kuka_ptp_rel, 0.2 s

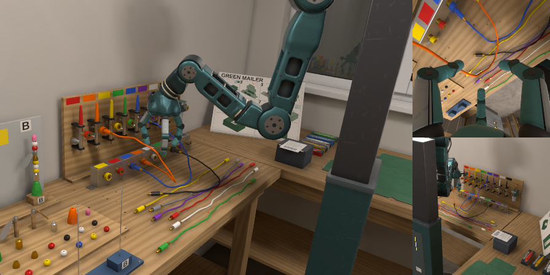R joints -25 1 123 -9 -85 -168, 402 132 1015, 0 0 -100, -98 -18 0, 76, tips 0 -46 153, 40 23 152, -40 23 152. Torso joints 836. Base. Camera -167 1000 1403, 42 -85 -32, -88 -47 10

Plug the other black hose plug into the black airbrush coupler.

GRIP(76.4)
